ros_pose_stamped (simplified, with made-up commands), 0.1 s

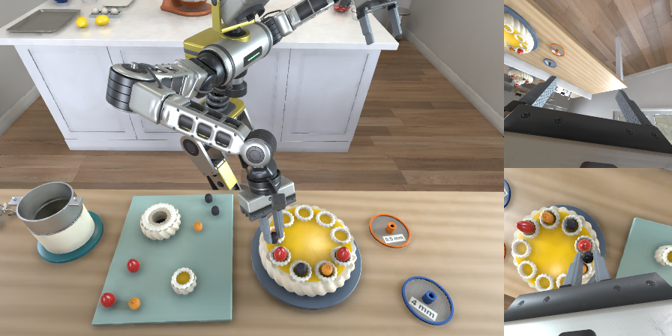R 459 -488 131, 32 -19 -93, -49 -87 1, 20. L 481 105 385, 56 -26 -79, 42 91 0, 110. Camera 599 -830 692, -36 62 -70, 86 51 1
right_pose: {position: {x: 0.4589, y: -0.4884, z: 0.1308}, orientation: {x: 0.951, y: -0.247, z: 0.182, w: 0.051}}
right_gripper: {position: 0.0203}
left_pose: {position: {x: 0.4806, y: 0.1047, z: 0.3849}, orientation: {x: 0.203, y: 0.923, z: -0.069, w: 0.320}}
left_gripper: {position: 0.1100}

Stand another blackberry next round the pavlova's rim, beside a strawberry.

right_pose: {position: {x: 0.4957, y: -0.4524, z: 0.1398}, orientation: {x: 0.960, y: -0.210, z: 0.183, w: 0.039}}
right_gripper: {position: 0.0192}
left_pose: {position: {x: 0.4807, y: 0.1049, z: 0.3849}, orientation: {x: 0.203, y: 0.923, z: -0.069, w: 0.320}}
